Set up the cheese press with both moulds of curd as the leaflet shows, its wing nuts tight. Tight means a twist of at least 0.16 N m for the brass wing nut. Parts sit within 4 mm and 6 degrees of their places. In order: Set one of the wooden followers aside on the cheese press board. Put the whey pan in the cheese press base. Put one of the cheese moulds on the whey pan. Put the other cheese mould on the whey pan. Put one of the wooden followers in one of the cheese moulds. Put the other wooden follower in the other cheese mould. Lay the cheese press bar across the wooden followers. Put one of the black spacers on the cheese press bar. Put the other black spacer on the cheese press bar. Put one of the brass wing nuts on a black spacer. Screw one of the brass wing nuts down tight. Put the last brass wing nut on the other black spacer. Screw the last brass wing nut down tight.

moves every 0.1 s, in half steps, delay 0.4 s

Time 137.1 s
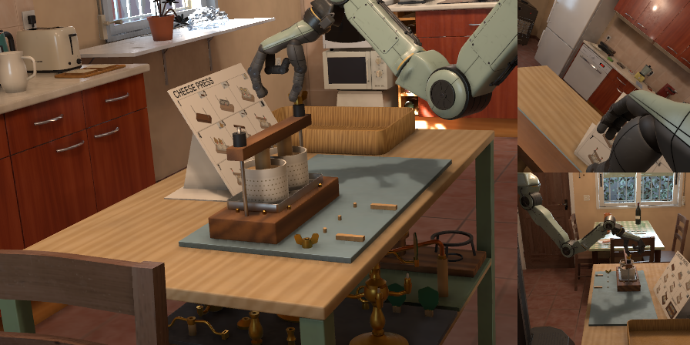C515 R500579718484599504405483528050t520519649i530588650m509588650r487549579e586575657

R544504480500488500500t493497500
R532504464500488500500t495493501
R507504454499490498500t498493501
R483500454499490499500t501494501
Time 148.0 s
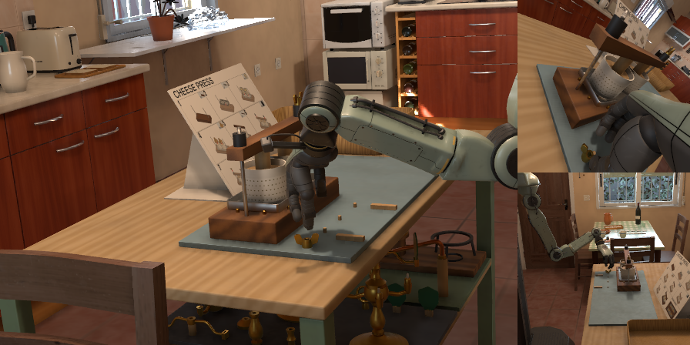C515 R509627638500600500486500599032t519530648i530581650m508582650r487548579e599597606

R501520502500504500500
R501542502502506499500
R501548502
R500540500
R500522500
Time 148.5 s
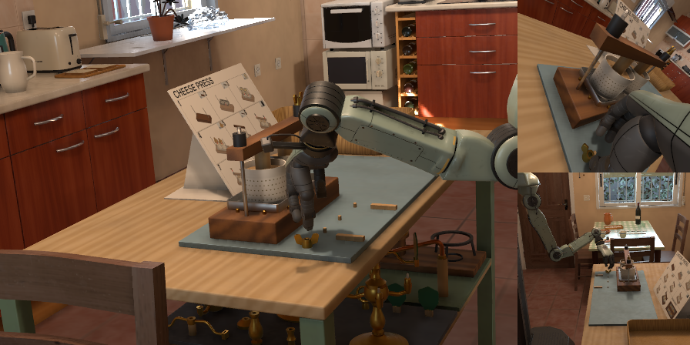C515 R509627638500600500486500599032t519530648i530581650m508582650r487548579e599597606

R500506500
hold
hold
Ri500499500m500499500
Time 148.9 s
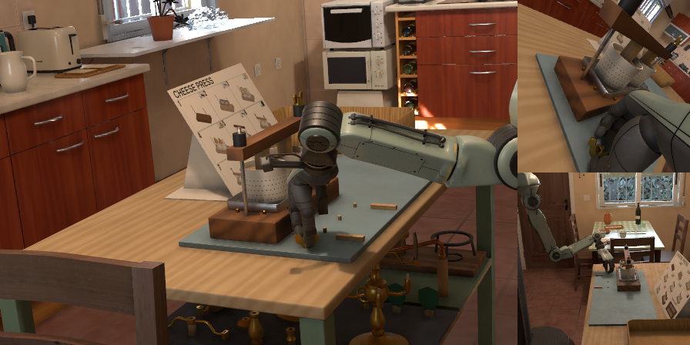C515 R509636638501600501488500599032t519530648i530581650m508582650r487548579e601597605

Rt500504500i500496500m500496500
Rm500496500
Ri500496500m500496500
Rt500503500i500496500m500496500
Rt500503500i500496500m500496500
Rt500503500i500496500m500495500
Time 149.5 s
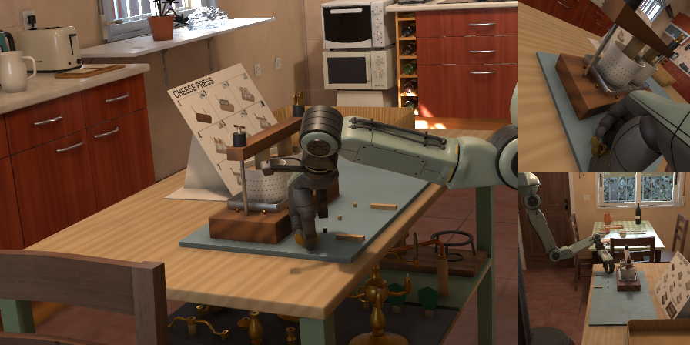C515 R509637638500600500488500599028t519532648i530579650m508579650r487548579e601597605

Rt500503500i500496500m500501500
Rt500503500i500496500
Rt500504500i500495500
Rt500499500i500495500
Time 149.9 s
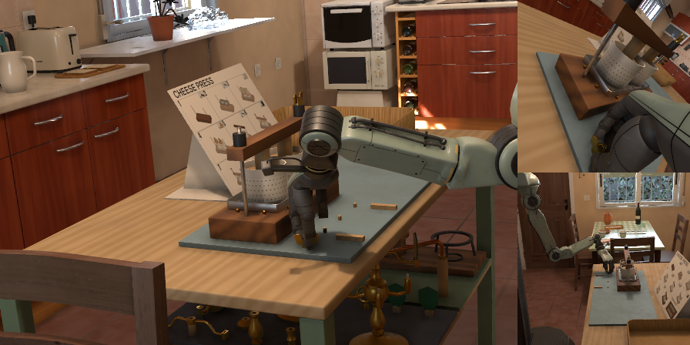C515 R509637638500600501488500599019t520536648i530574650m508575650r487548579e601597605

Rt500501500i500499500m500499500
Rt500506499i499498499m500496499r500500499
Rt501513496i499497498m500494498r500500496
Rt502515495i499494497m500493497
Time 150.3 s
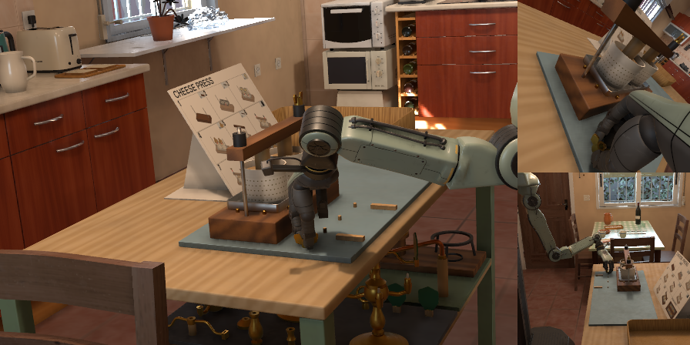C515 R509637638500600501488500599015t520539649i531569650m508576650r487548579e601597605

Rt501511497m500495498r500500496
Rt501508498i499494498r500500497
Rr500500497
Rr500501497
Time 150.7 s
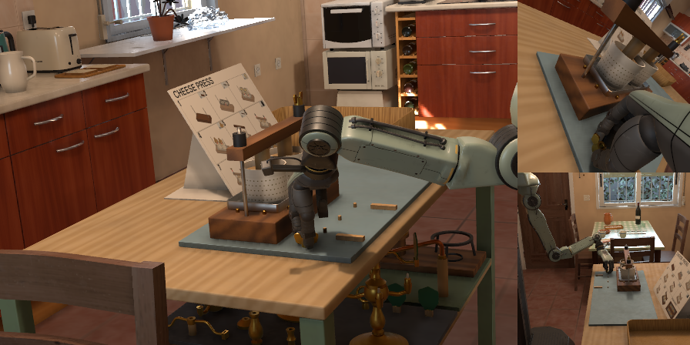C515 R509637638500600500488500599012t520541648i530569650m508574650r487548577e601597605

R500498500m500496499r500501497
R500484500
R500466500r500501497
R496444501500494500500
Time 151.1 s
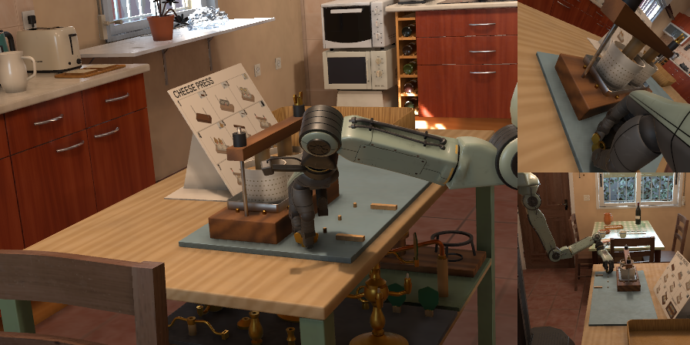C515 R509637638500600501488500599012t520541648i531569650m508574649r487548573e601597605

R493428504500484500500
R491424508499474498500t502509498i499493498m500499500r500502499
R488428508499468498500t502510497i499492497m500498499
R487434509502466499500t503511497i498491497
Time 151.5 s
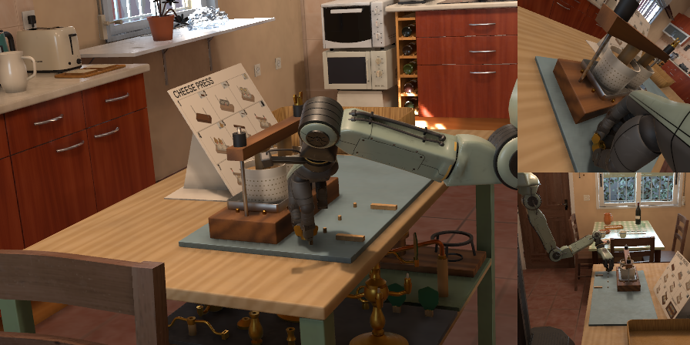C515 R509632638500600501488500599009t519542648i531569650m508570648r487550569e600597605

R487436509503466500500t503512497i498490497m500497499
R484434509503466500500i498490497
R482434510504464499500i498489497
R481438512504464499500
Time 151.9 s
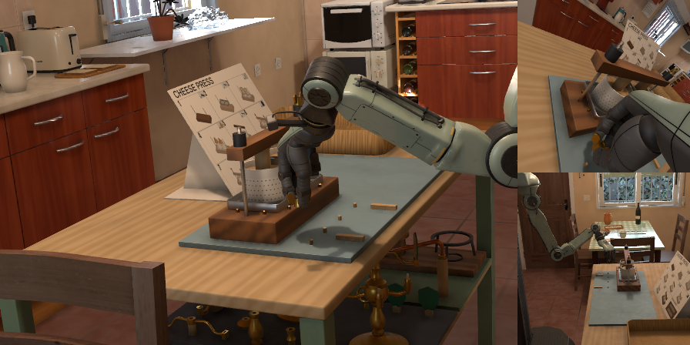C515 R507615640501600500468500595008t519543648i531569650m508570648r487552568e598596607

R479440513503466500500
R478442514503466500500
R476446516503466500500
R475448520504466502500
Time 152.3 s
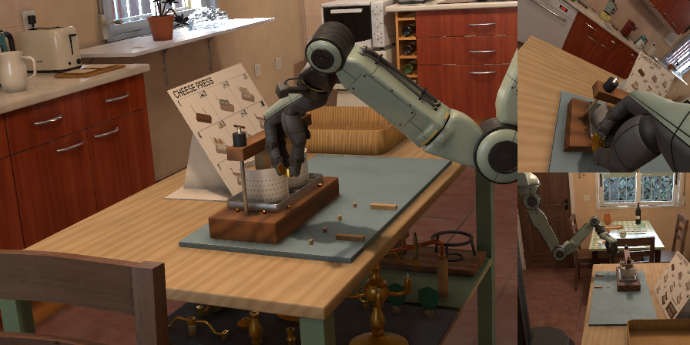C515 R503601642501600503443498582007t519543648i531569650m508569648r487552568e594594609

R472450519504466502500t504513496
R468456521503466500500
R465460523501466502500
R460466527501464502500
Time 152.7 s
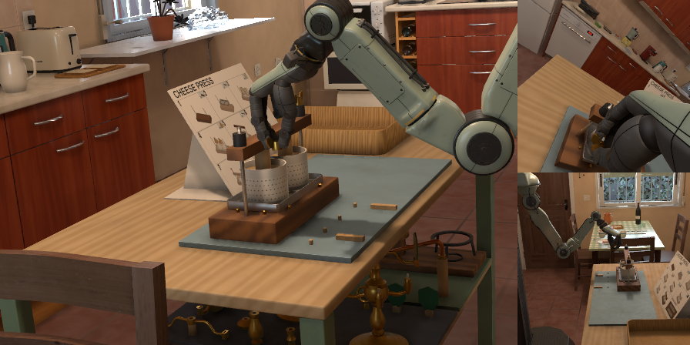C515 R498588645500600506424496564007t519543648i531569651m508569648r487552568e587591613

R457472527501466502500
R460482524501470502500
R465492520500474503500
R477508513500484503500
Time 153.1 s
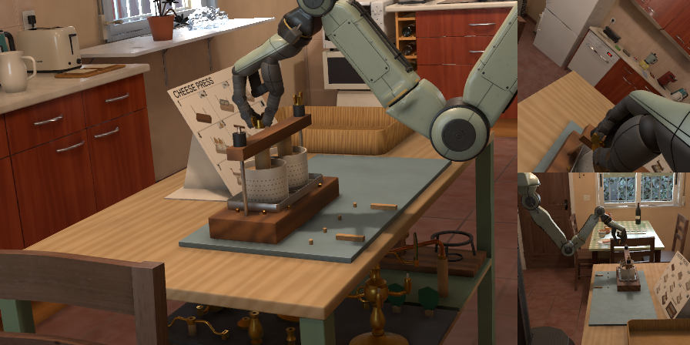C515 R490579650497600508409494542007t519543648i531569651m508569648r487552568e579586619

R487520506500492503500
R496518501t505512496i497489496
R500508500500500500500
hold
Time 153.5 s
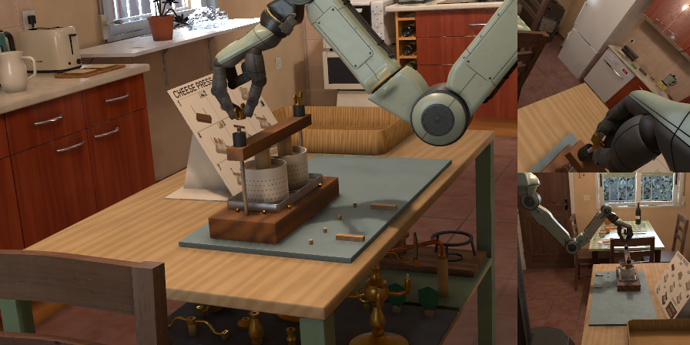C515 R482576656495600508402494521007t519543648i531569651m508569648r487552568e573580627

hold
hold
R502500499498502501500
R502500499498502504500
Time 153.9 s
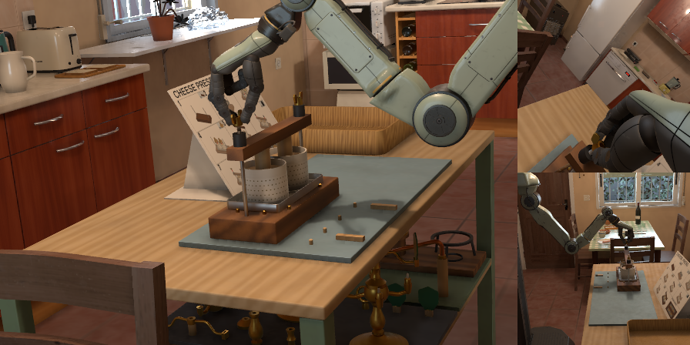C515 R481579656495600508402494518007t520542648i530569651m508568648r487552568e574581627

R503498500497502505500
R503498500495504504500
R503500500497504503500
R503502500498504504500
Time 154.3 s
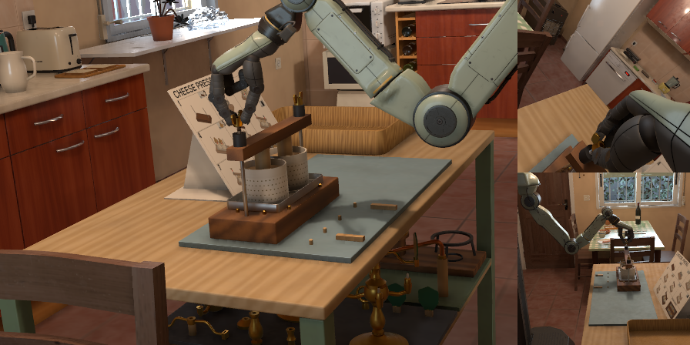C515 R481579656494600507402493519007t520542648i530569651m508568648r487552568e574581627

R502508499
R502514499
R500510500
hold
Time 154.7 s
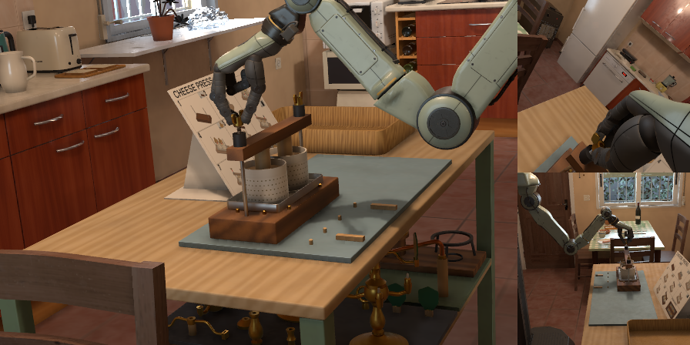C515 R481579656491599505403490522007t520542648i530569651m508568648r487552568e575582627

hold
hold
R500502500
R500504500
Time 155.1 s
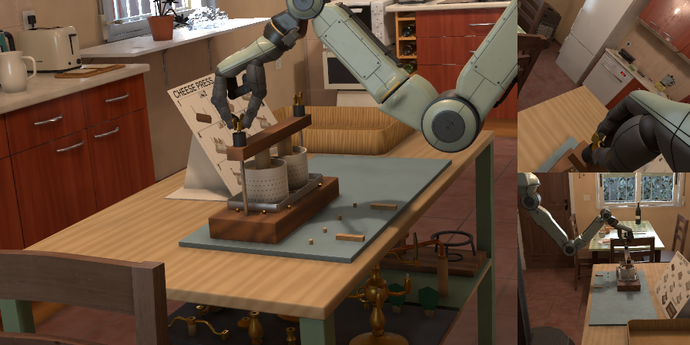C515 R481581656490599505403489523007t520542648i530569651m508568648r487552568e577584626

R500506500
R500504500500502500500
R500504500500516500500
R499504498500530500500i498488495m500499500
R499504498500536500500
R499504498500538500500
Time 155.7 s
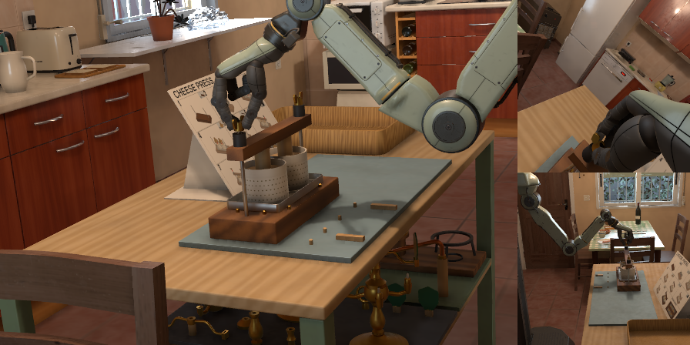C515 R481582656490599505403489523007t520542648i530569651m508568648r487552568e578584626

R499504498500540500500
R499504498500538497500
R499504498502522499500
hold
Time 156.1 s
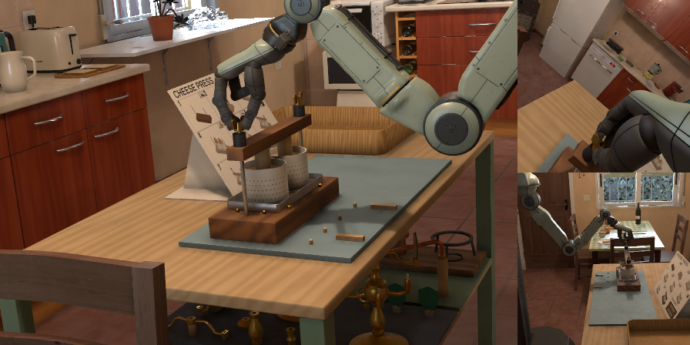C515 R481582656491599506409489540007t519542648i531568650m508568648r487552568e577584623

R500502500500502500500
hold
R499504498t504510497i498491497
R500504500t502503499i499497499m500499500
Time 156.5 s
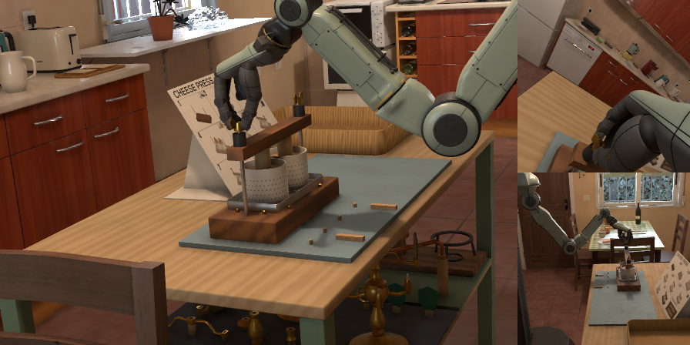C515 R481582655493599509421489561007t519542648i531568650m508568648r487552568e575584619

Rt500499500i500501500m500501500
hold
Rt500499500i500501500m500501500
Ri500501500m500501500
Rt501497500i500503500m500504500
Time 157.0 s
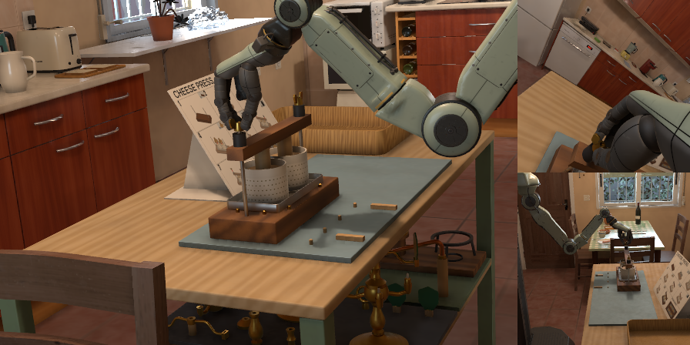C515 R481582655493599509422489561008t519541648i531569650m508569648r487552568e575584619

Rt501493500i500509499m500509500r500498503
Rt501489500i500513499m500512501r500497507
Rt500489500i500512500m500512501r500497508
Rt500490500i500509500m500510501r500499507
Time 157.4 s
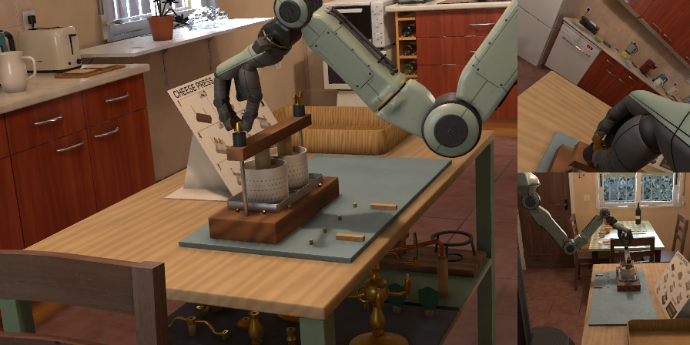C515 R481582655493599509422489561012t518540648i531571650m508570648r487552568e575584619

Rt500495500r500500505
Rr500500503
hold
Rr500500501
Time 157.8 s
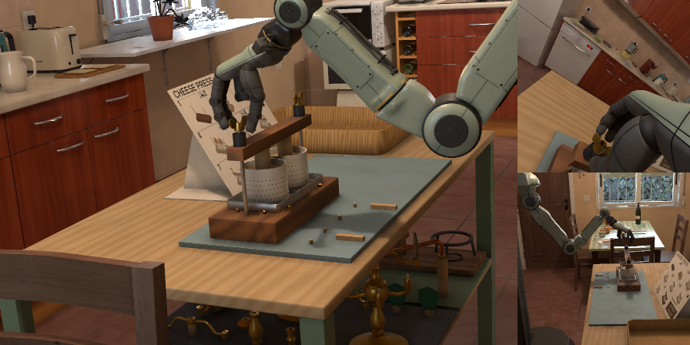C515 R481582655493599509422489561037t519528648i531585650m508584649r487549575e575584619

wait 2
R483486499501496507500
R466474498503492513500
R455482500504492510500
R453494504501492504500
R461500519501492502500
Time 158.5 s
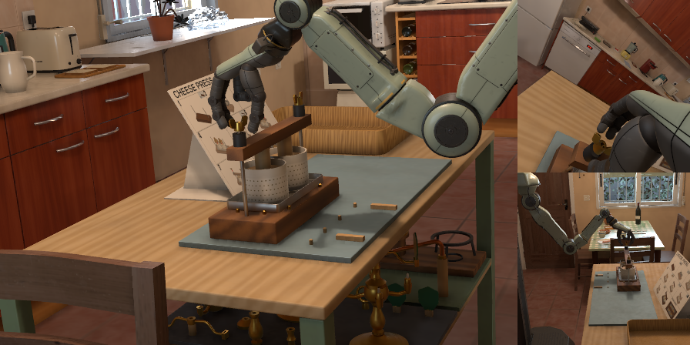C515 R481582655493599509422489561045t519524648i531588649m508589650r487549580e575584619

R474500534501492502500t501502500
R495500542498492501500
R516500542498492501500t499503500
R534500529501492502500t498503500
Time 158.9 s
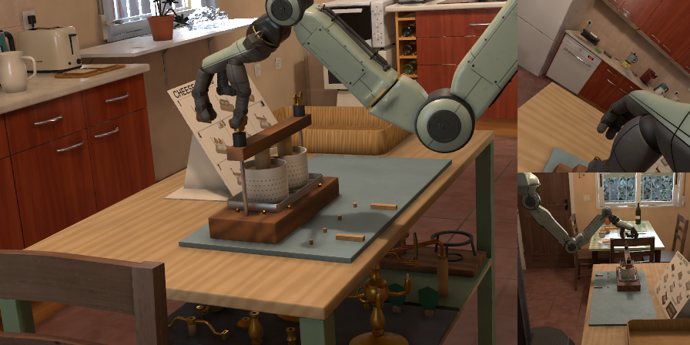C515 R472579656486599510419483556047t519522648i531588649m508589650r487549580e572581620

R545502511501492502500t496502500
R545504490500492500500t495500500
R536504471499490498500t495497500
R516504454499490498500t497495501
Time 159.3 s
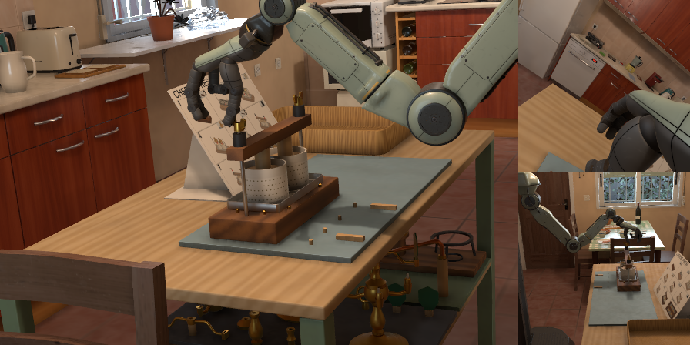C515 R470579663486599509416483551046t523524649i531588649m508589650r487549580e571580625

R493500450500492500500t500494501
R473500460500492500500t502494501
R458500476500492500500
R455502500500492500500t505500500
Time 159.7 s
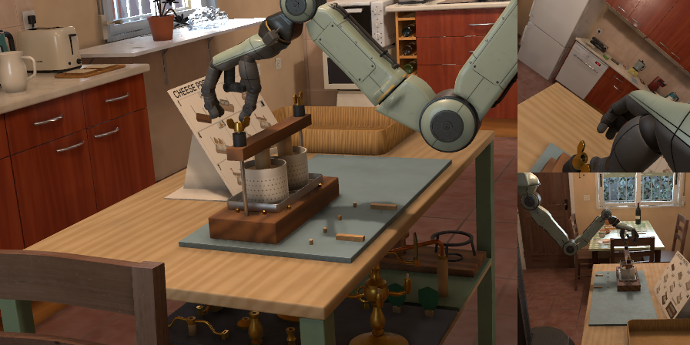C515 R478579662485598508413483546040t518529648i531588649m508589650r487549580e577584625

R459500520500492500500t505503500
R476500537500492500500
R497500545500492503500t502506499
R520500541500492503500t500506499
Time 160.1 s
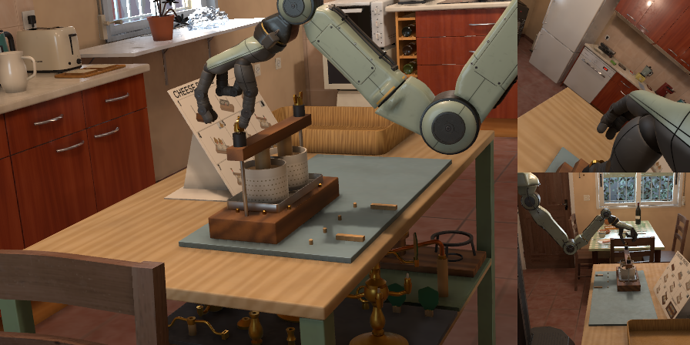C515 R474579654484599507410483540049t515520649i531588649m508589650r487549580e575583622

R538500531500494500500t497505499
R546502510500492500500t495503500
R546504489500492500500t493499500
R533504468500492500500t494495500
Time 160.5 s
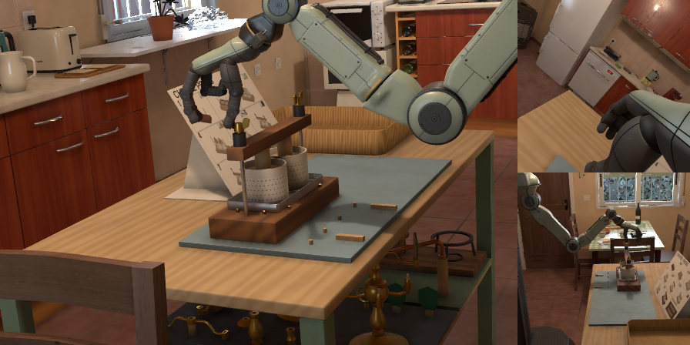C515 R468579660484599506408483534048t523521649i531588649m508589650r487549580e571579627

R516504454500492500500t497493501
R490502453500492500500t500493501
R470500460499490499500t502495501
R456500480499492499500t504498500
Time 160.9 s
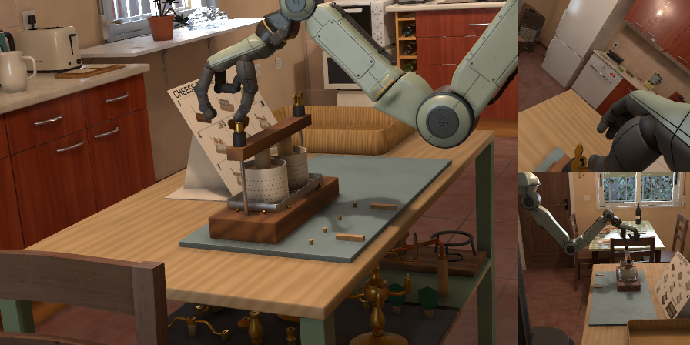C515 R476579662483598505406482529038t520531648i531588649m508589650r487549580e576583628

R453500501500492500500t505501500
R465500523500492500500t504504500
R479500540500492500500t502506500
R501500544500492503500t501507500
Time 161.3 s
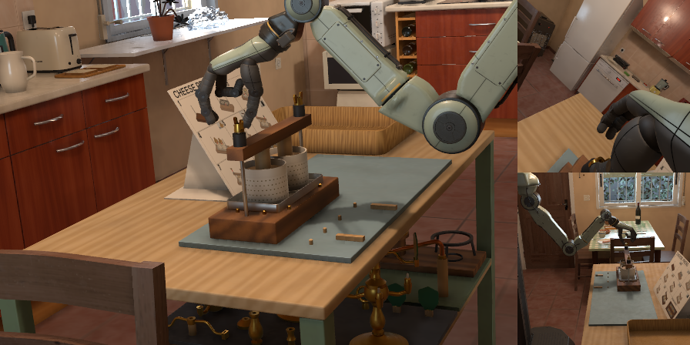C515 R475579653483598504404483523048t515521649i531588649m508589650r487549580e576583625

R523500541500494503500t499506500
R539500527500492500500t496503499
R548502509500492500500t494500500
R543504486500492500500t494496500
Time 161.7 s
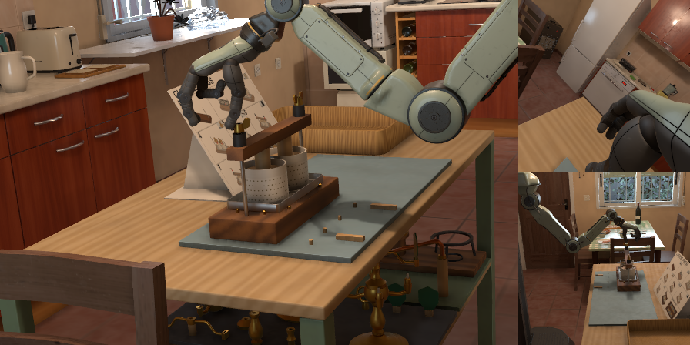C515 R467580656484599503403484517049t522520649i531588649m508589650r487549580e571579629

R532504464500492500500t496494501
R509502452500492500500t499493500
R487502452501492499500
R468500464501490499500t504496500
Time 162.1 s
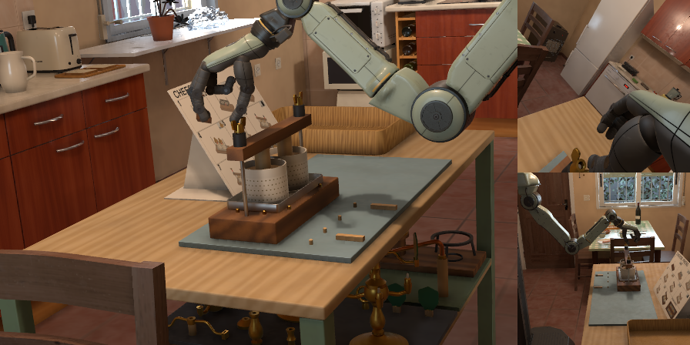C515 R474579661483598502402482512039t521531648i531588649m508589650r487549580e575581632

R457500482499490499500t505499501
R456500507497492500500t505503501
R464500526499494501500t504505500
R483500539501494501500t502507500
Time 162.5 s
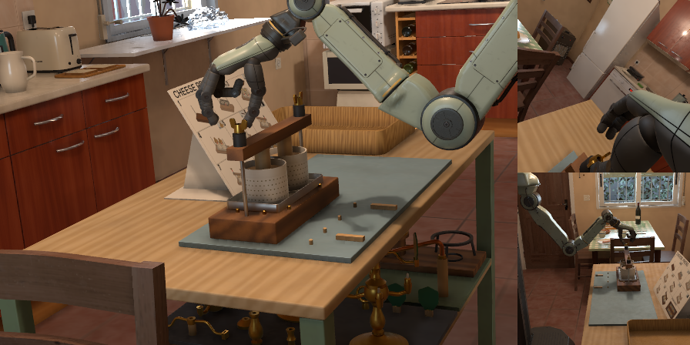C515 R477580653483598501402482506047t514522648i531588649m508589650r487549580e577583628

R504500544501492502500t499507499
R526500538498492501500
R541502528500492500500t494502499
R546504504500492500500t493498500
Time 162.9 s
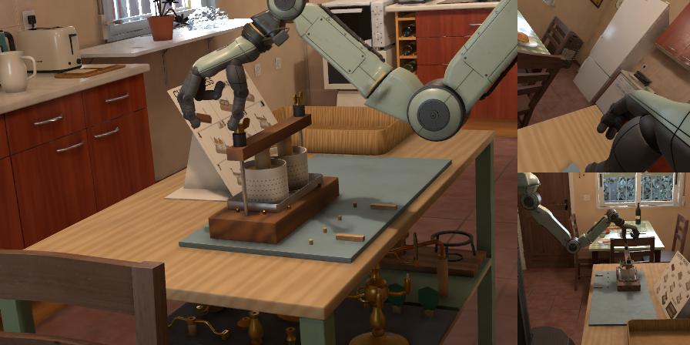C515 R468580653483599499401483499050t522519649i531588649m508589650r487549580e571578631

R544504480500492500500t495495501
R528502462500492500500t498494501
R509502452500492500500t500494501
R494500460500492500500
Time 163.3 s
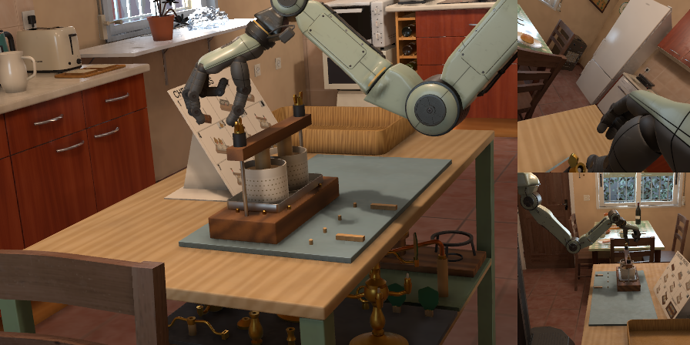C515 R472579660483599499402483493039t523530648i531588649m508589650r487549580e573578635

R488500471499492499500t504497500
R491500487499494499500t505500500
R497500497t505502500
R508502509502500490500t504504500
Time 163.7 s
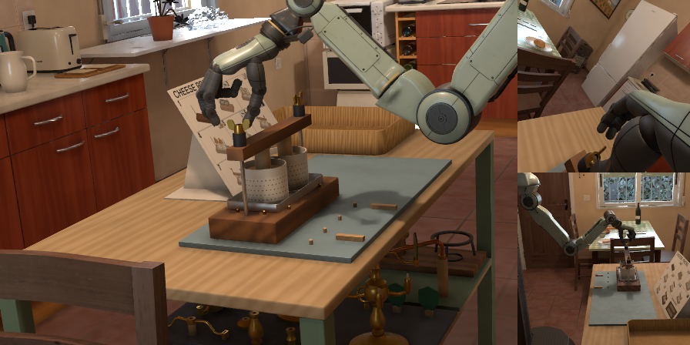C515 R478580654482598498402482488045t515524648i531588649m508589650r487549580e577582632

R517506519503500482500t504505500
R517514525503500479500t501503500
R513518526503500479500t499501500
R507512517504500486500
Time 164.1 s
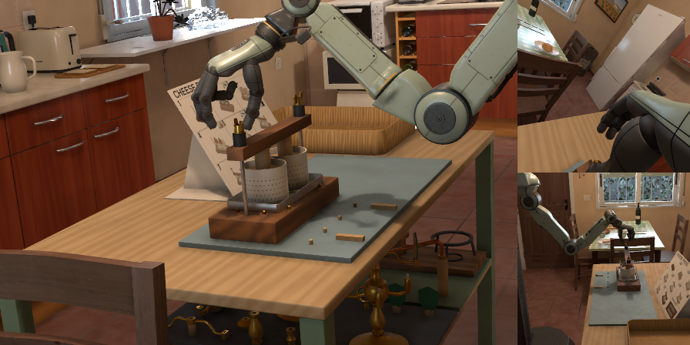C515 R476580650483599497403483484050t518520649i531588649m508589650r487549580e576581632

hold
hold
hold
Rt500502500m500498500
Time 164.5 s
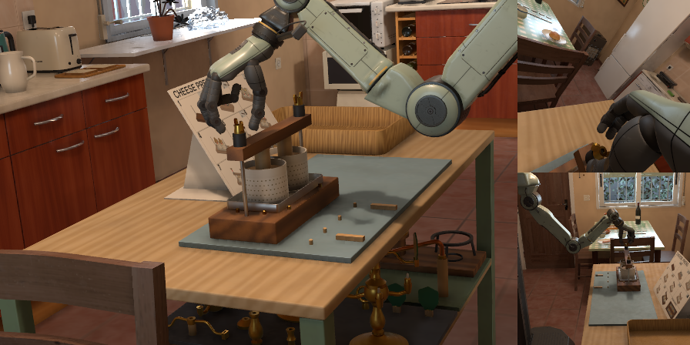C515 R480583655498600499401498483045t521524649i531588649m508589650r487549580e572577634

Rt500505500i500497501m500495500
hold
Rt499505500i500496500m500495500
Rt499504500i500494500m500495500
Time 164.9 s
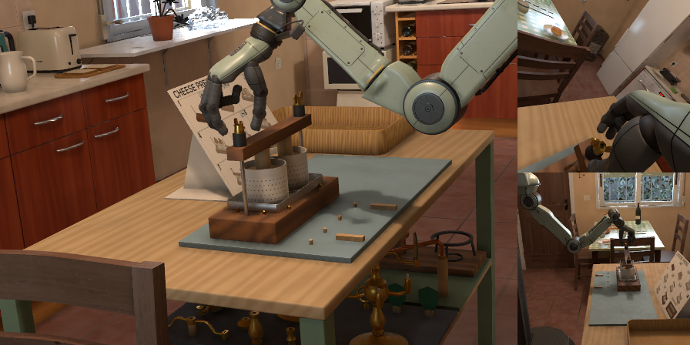C515 R481583656500600500401500483045t520524649i531588649m508589650r487549580e571577635

Rt500504500i500494500m500495500
Rt500504500i500495500m500495500
Rt500505500i500494500m500495500
Rt500505500i500494500m500495500
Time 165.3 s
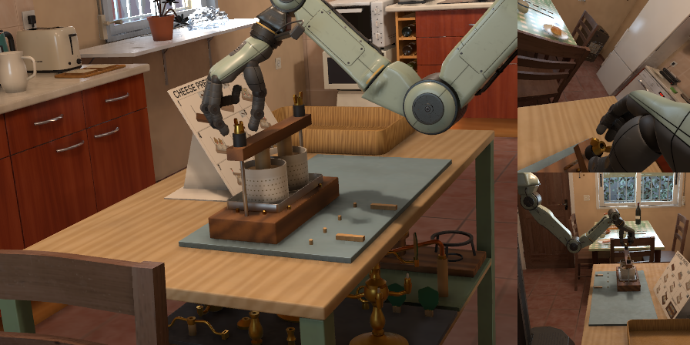C515 R481583656500600500401500483036t520529649i531585650m508583650r487549580e571577635

Rt500505500i500494500m500495500
Rt500505500i500494500m500495500
Rt500505500i500494500m500495500
Rt500500499i500494500m500495500
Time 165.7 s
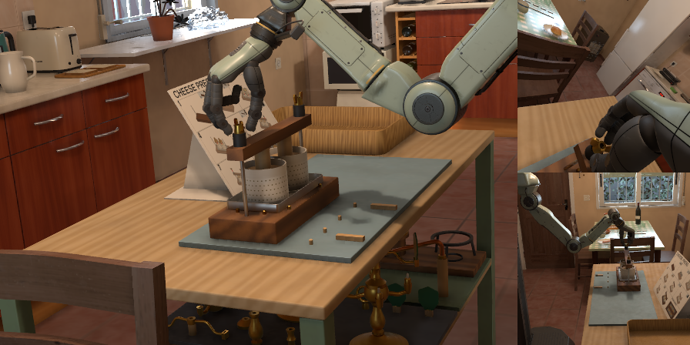C515 R481583656500600500401500483024t520534649i531578650m508577650r487549580e571577635

Rt500499499i500493499m500495500
R500500500t500508498i499496498m500498499
Rt502521494i498492496m499494496r500500497
Rt503532489i497488495m499489494
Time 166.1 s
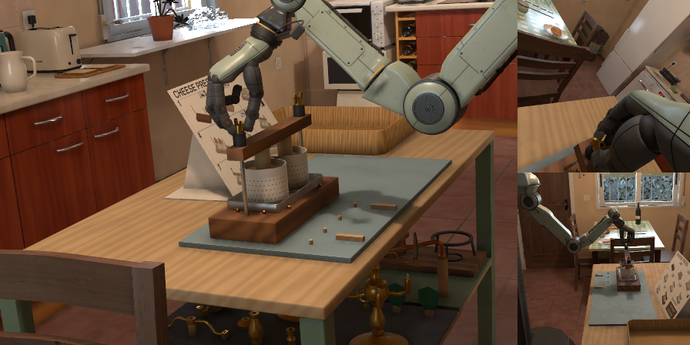C515 R481583656500600500401500483012t520539649i531570650m508570650r487549580e571577635

Rt504533487i497485494m499487493r500500496
Rm499486493r500500497
Rt503530487i496484493r500500497
Rr500500497
